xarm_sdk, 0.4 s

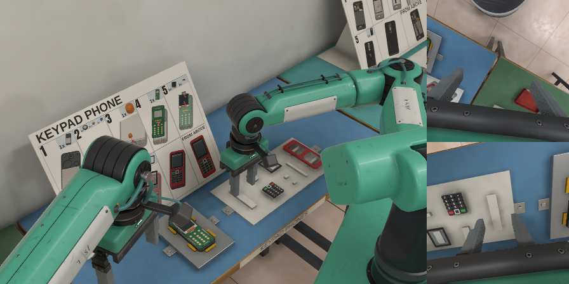R 437 -366 62, 0 0 -100, 33 94 0, 44. L 434 70 267, 0 0 -100, 0 100 0, 110. Camera 61 505 987, 35 -68 -64, -89 -46 0
right.set_servo_cartesian([436.7, -365.7, 62.0, 180.0, 0.1, 160.6])
right.set_gripper_position(338)
left.set_servo_cartesian([434.3, 70.0, 266.9, 179.9, -0.2, -180.0])
left.set_gripper_position(850)

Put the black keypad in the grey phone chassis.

right.set_servo_cartesian([389.4, -421.4, 45.3, 180.2, 0.0, 160.5])
left.set_servo_cartesian([434.0, 70.1, 267.0, 180.0, -0.1, -180.0])
